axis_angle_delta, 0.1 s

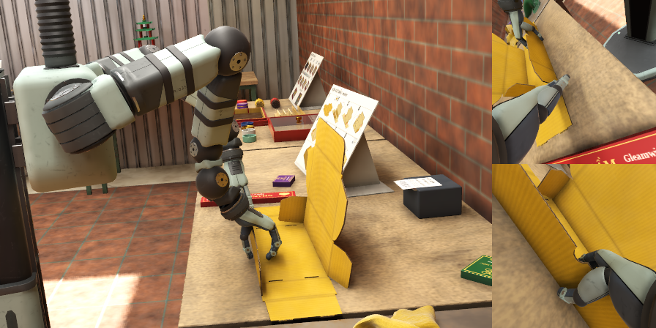R 411 -85 15, -2 2 -100, 100 -9 -2, 31, tips 13 17 104, 18 66 106, 3 56 105, -10 52 102. L 447 258 24, 2 28 -96, -1 96 28, 25, tips 47 -87 63, 23 -120 81, 3 -129 86, -15 -122 82. Base. Camera 56 -1273 537, 26 93 -25, 95 -29 -7

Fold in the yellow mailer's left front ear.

right position: -0.8 -0.1 -1.2; rotation: -0.18 0.98 0.05 2.8; gripper: 1.6; thumb: 0.0 0.0 0.0; index: 0.0 -0.9 -0.1; middle: 0.0 0.0 0.0; ring: 0.0 -0.1 0.0
left position: -3.0 -0.9 -0.1; rotation: -0.04 0.02 1.00 2.0; gripper: 2.5; thumb: 0.0 0.0 0.0; index: 0.0 0.0 0.0; middle: 0.0 0.0 0.0; ring: 0.0 -0.1 -0.1
base: 0.0 0.0 0.0
